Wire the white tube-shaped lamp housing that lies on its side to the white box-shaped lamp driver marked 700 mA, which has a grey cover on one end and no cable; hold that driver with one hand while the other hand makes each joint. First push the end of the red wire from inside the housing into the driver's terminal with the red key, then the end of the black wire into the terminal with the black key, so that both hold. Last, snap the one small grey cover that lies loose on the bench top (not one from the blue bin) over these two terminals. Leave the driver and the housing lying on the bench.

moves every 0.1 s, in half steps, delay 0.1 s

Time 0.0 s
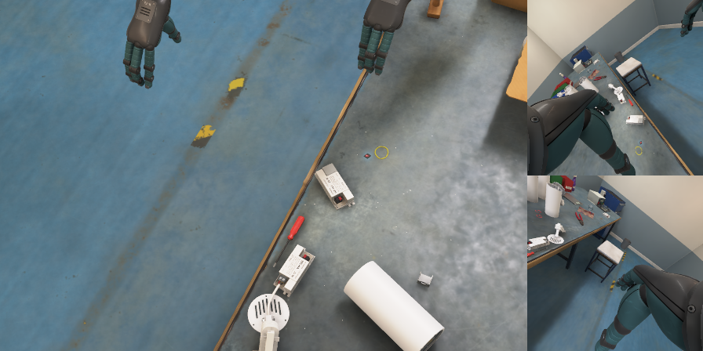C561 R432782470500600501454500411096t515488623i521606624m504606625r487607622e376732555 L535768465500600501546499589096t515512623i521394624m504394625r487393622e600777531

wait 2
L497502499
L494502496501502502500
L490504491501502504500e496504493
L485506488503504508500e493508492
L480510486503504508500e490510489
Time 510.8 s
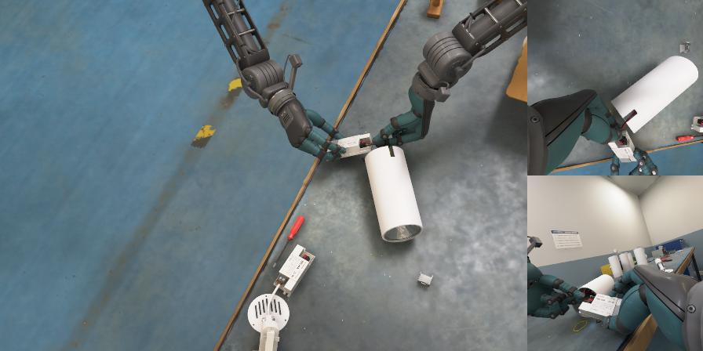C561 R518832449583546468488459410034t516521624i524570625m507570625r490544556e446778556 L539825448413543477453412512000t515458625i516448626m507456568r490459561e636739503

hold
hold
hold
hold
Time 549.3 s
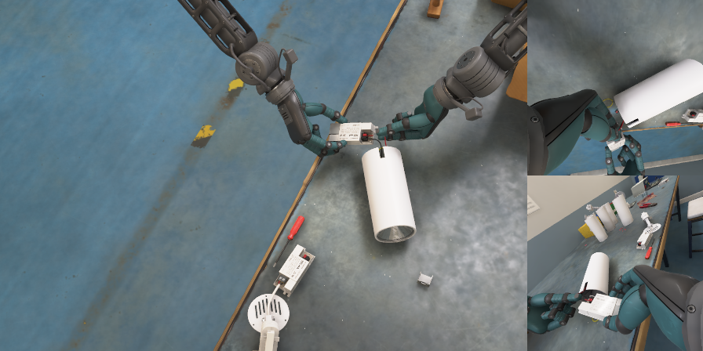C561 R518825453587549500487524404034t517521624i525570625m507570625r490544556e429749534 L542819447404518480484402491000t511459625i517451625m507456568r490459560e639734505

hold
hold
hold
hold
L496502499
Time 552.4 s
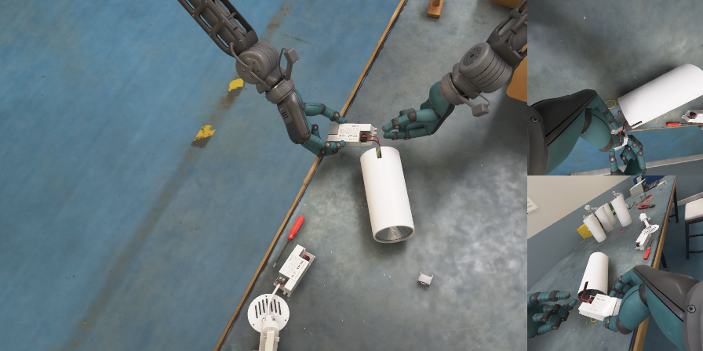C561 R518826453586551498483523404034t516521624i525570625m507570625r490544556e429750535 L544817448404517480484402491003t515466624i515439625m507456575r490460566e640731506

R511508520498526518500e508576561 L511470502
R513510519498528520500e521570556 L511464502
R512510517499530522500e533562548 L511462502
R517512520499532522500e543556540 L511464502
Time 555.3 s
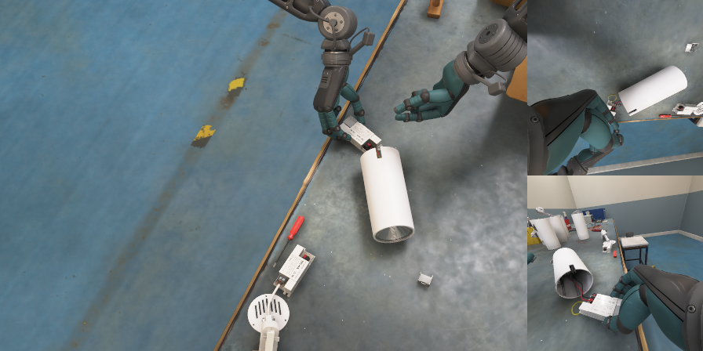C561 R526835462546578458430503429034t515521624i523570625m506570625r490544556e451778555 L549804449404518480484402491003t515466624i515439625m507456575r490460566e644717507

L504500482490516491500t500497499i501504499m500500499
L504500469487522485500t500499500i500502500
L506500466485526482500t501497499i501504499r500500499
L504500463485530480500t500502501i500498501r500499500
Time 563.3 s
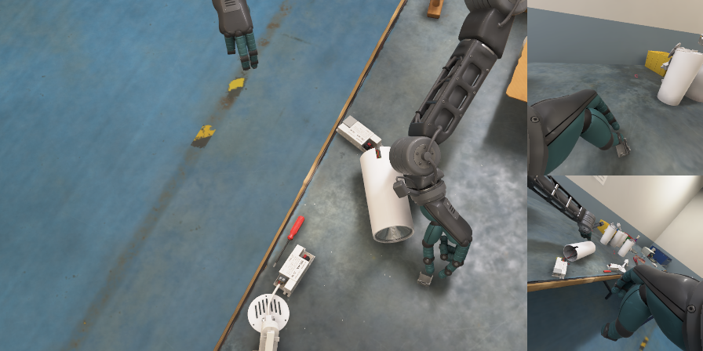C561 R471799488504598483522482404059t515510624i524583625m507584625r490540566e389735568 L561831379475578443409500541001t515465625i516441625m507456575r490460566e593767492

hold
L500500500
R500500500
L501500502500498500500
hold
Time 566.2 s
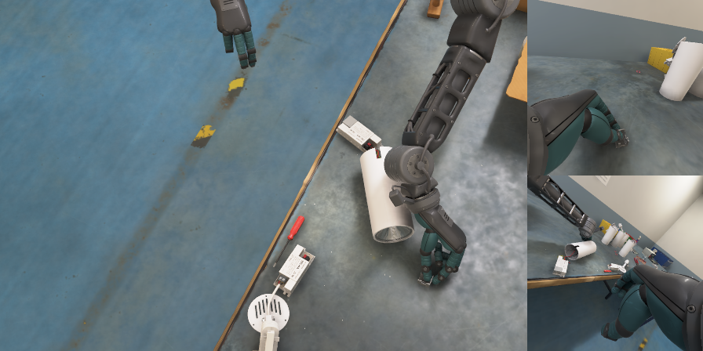C561 R471799488504598483522483404059t515510624i524583625m507584625r490540566e389735568 L560837378475578442408500539000t515459625i516445626m507456575r490460566e587768491

Lt500490496i501508496m500500497r500500497
hold
Lt501490497m500500497r500500497
Lt501491497m500500497r500500497
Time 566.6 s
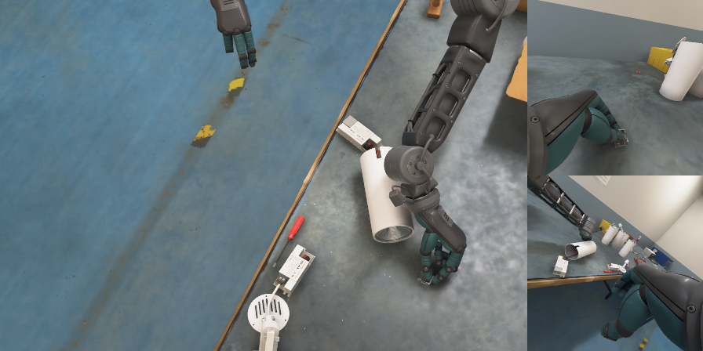C561 R471799488504598483522483404059t515510624i524583625m507584625r490540566e389735568 L560837378475578442408500539000t515458624i516446625m507456572r490460564e587768491

Lm500500497
L500496500i501509497m500500497r500500497e507494496
L500488500e511492496
L501474497m500500497r500499497
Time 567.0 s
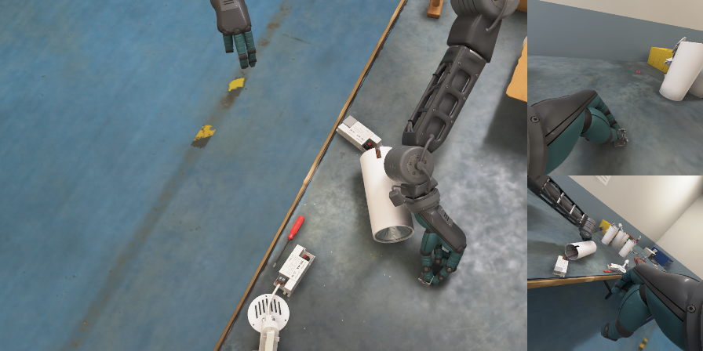C561 R471799488504598483522483404059t515510624i524583625m507584625r490540566e389735568 L559837378475578442408500540000t515457624i516445625m507456569r490460561e587767490

L500458500
L498448501
L499442503m500500497r500499498
L496452501
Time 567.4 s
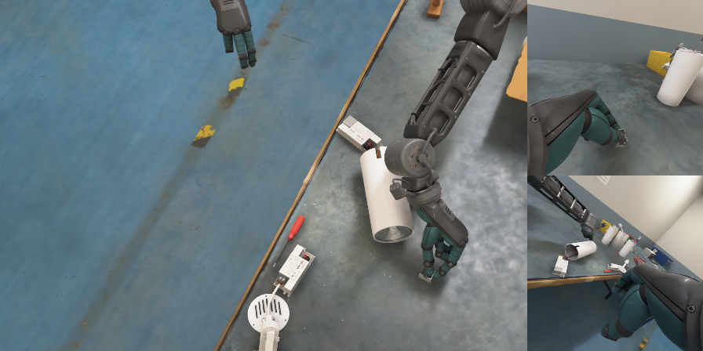C561 R471799488504598483522483404059t515510624i524583625m507584625r490540566e389735568 L559828378475578442408500539000t515457624i516446625m507456566r490459558e593766491

L498474501
Lm500499498r500499499
hold
hold
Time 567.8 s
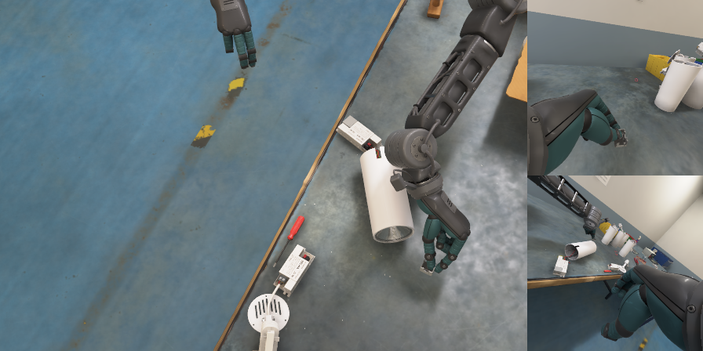C561 R471799488504598483522483404059t515510624i524583625m507584625r490540566e389735568 L559823378475578442408500539000t515457624i516446625m507456564r490458556e594765491

L492484503502506493500
L485466507503514484500
L478448510503520478500
L477442512506522473500
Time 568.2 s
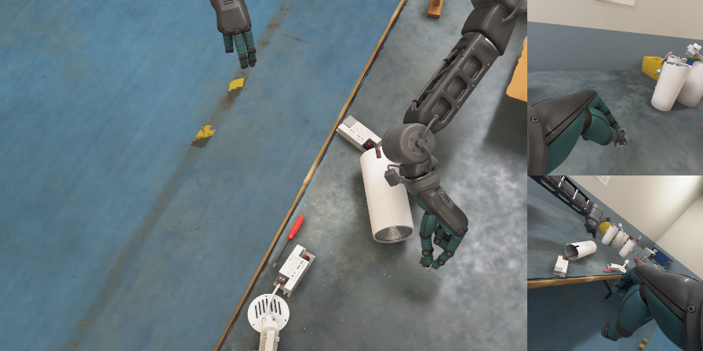C561 R471799488504598483522483404059t515510624i524583625m507584625r490540566e389735568 L557819379477580445411506545000t515457624i516446625m507455563r490457556e596764490

L472444516507524470500t502492498e519478487
L468454519507524470500
L466472524507524470500
L465486527507524470500
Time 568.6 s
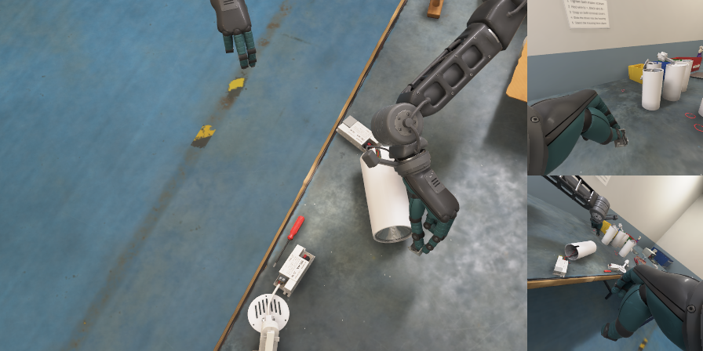C561 R471799488504598483522483404059t515510624i524583625m507584625r490540566e389735568 L551808384487587452424522561000t515458625i516446625m507455563r490457556e600760488

L463498529507526470500
L463500529505526471500
L463500529504526469500
L463502529507524470500
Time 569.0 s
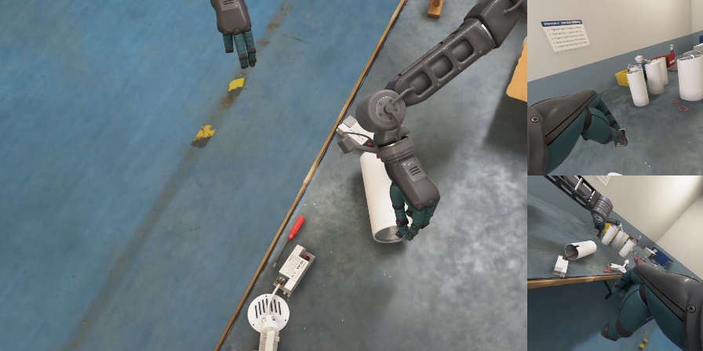C561 R471799488504598483522483404059t515510624i524583625m507584625r490540566e389735568 L544808390498590457442534574000t515458625i516446625m507455563r490457556e600760488

L462502530507524470500
L462502530507524470500e493494492
L462504532507524470500e493492492
L463504529507524470500
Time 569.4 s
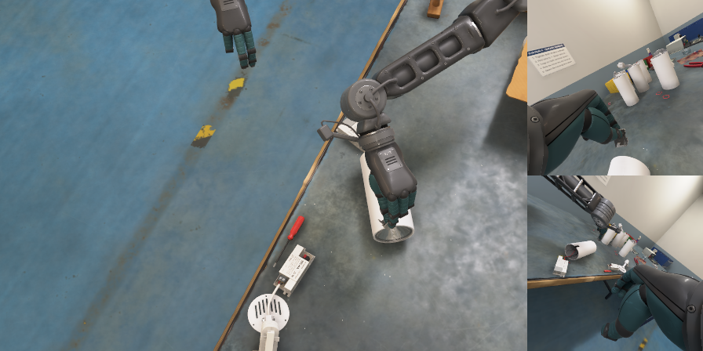C561 R471799488504598483522483404059t515510624i524583625m507584625r490540566e389734568 L537809396510591460464541584000t515458625i516446625m507455563r490457556e598759487

L462502530507526470500
L462502532507526470500
L462502532505524471500
L462504532505524471500
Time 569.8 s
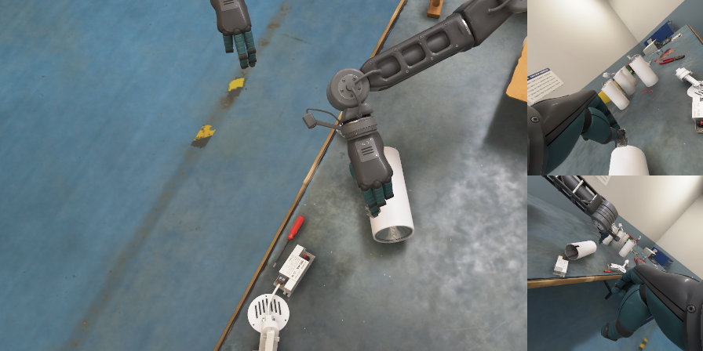C561 R471799488504598483522483404059t515510624i524583625m507584625r490540566e389734568 L530809403522589461488542590000t515458625i516446625m507455563r490457556e596759486

L462504532507524470500
L462504532507524470500
L463504529507524470500
L463508529507526470500
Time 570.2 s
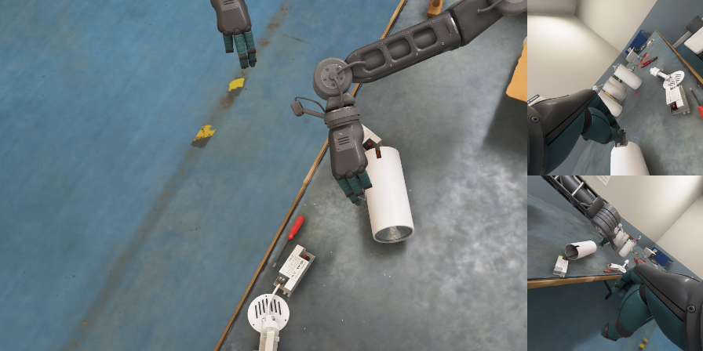C561 R471799488504598483522483404059t515510624i524583625m507584625r490540566e389734568 L523810409534585460512539591000t515458625i516446625m507455563r490457556e593759485

L466518530506526468500e482496491
L468530530504524469500
L469540527505524471500
L470550525507524470500
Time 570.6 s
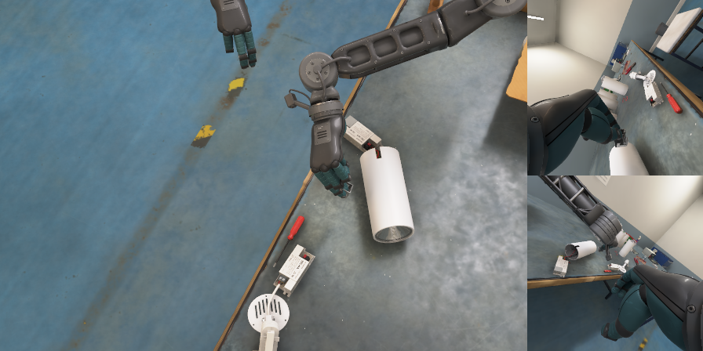C561 R471799488504598483522483404059t515510624i524583625m507584625r490540566e389734568 L517815415544578456535530588000t515458625i516446625m507455563r490457556e589759484

L473556526507524470500
L473558526507524470500
L473558526507526470500
L474556523508524472500
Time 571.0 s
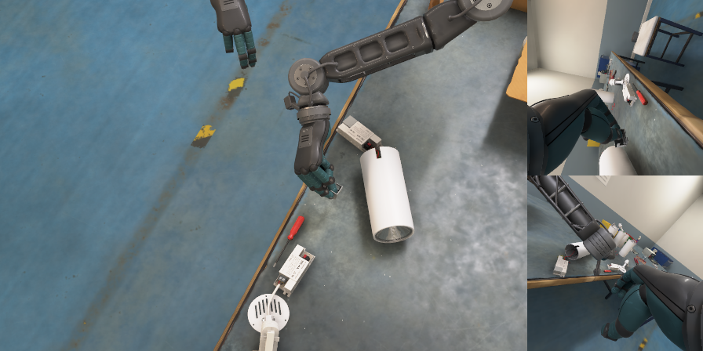C561 R471799488504598483522483404059t515510624i524583625m507584625r490540566e389734568 L512826420552570451555517582000t515458625i516446625m507455563r490457556e583762485

L479546520505520477500
L484532514503514484500e478502499
L492516507
L496504501501502497500
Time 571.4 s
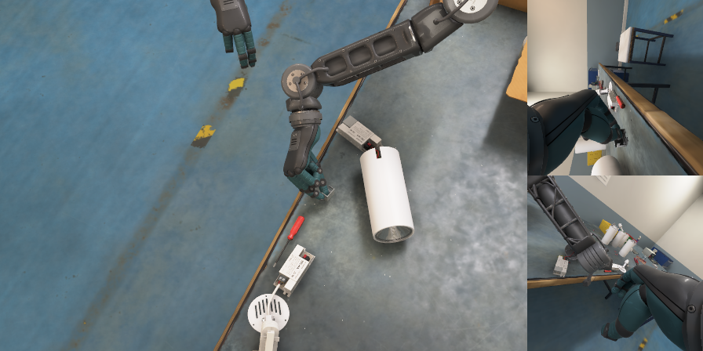C561 R471799488504598483522483404059t515510624i524583625m507584625r490540566e389734568 L509833423555564446565507575000t515458625i516446625m507455563r490457556e578763485

L500500500
hold
hold
L500502500
L500508500
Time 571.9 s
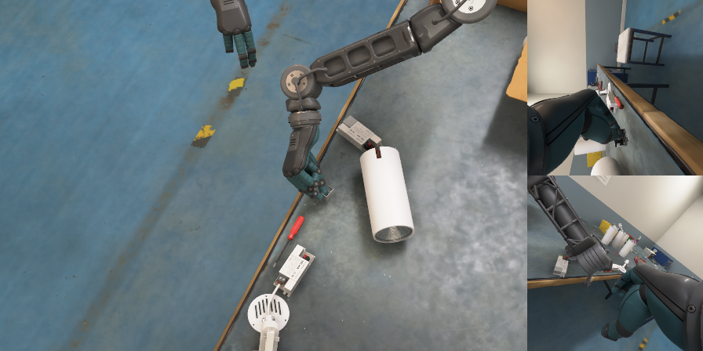C561 R471799488504598483522483404059t515510624i524583625m507584625r490540566e389734568 L509833423555565447565507576000t515458625i516446625m507455563r490457556e578763485

L500512500
L500512500
L500508500
L500508500
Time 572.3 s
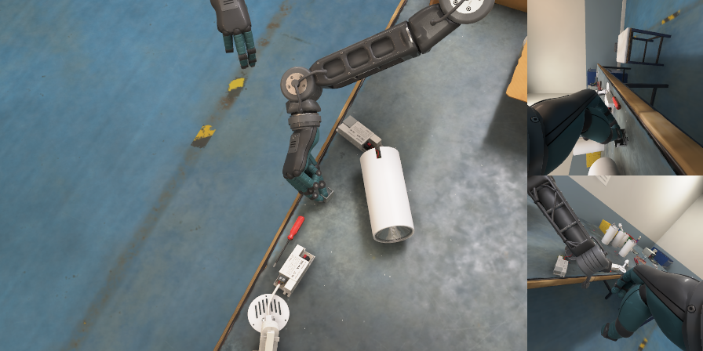C561 R471799488504598483522483404059t515510624i524583625m507584625r490540566e389734568 L509835423555564447565507576000t515458625i516446625m507455563r490457556e577764486

L500506500
L500506500
L500504500
L500504500
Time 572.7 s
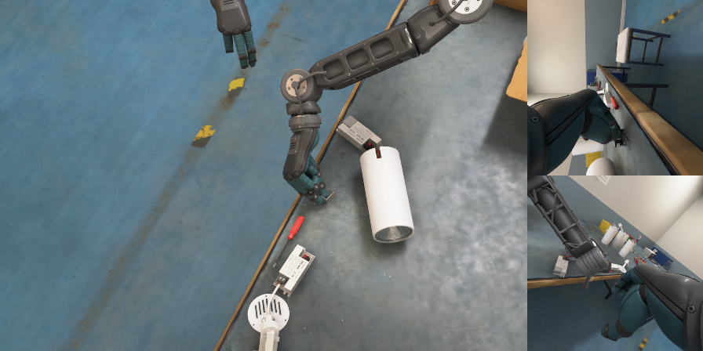C561 R471799488504598483522483404059t515510624i524583625m507584625r490540566e389734568 L509836423555565447565507576000t515458625i516446625m507455563r490457556e577764486

L500504500
hold
L501504502
L500500500
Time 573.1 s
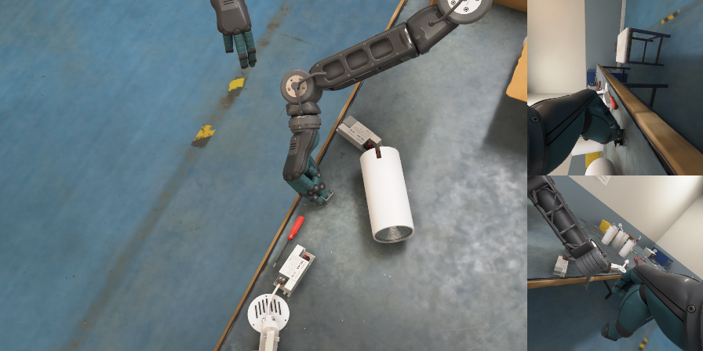C561 R471799488504598483522483404059t515510624i524583625m507584625r490540566e389734568 L509837423555565447565507576000t515458625i516446625m507455563r490457556e577764486

hold
hold
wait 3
Lt501495498i501505498
L501500502t500499500i500501500
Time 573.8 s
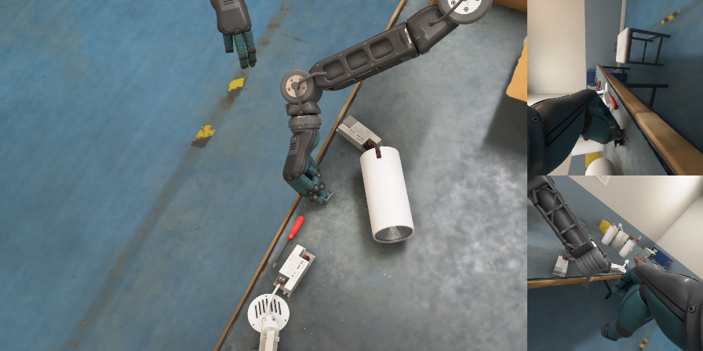C561 R471799488504598483522483404059t515510624i524583625m507584625r490540566e389734568 L509837423555565447565507576000t515458625i516446625m507455563r490457556e577764486

Lt500502500i500498500
Lt500504500i500497500
hold
Lt500502500
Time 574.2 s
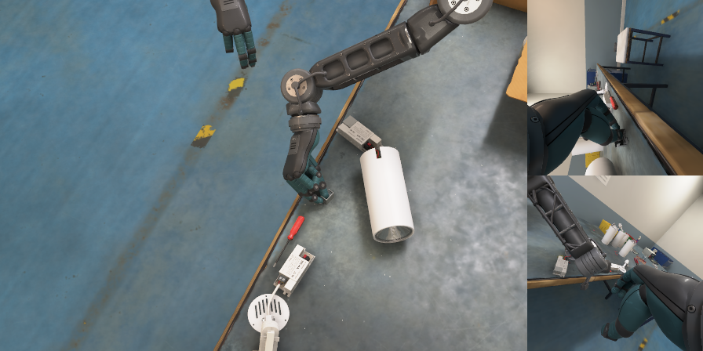C561 R471799488504598483522483404059t515510624i524583625m507584625r490540566e389734568 L509837423555565447565507576000t515461625i516443625m507455563r490457556e577764486

Lt500503500i499500500m500501504r500501504
Lr500502506
Lm500501508r500503507
Lm499500505r500501506
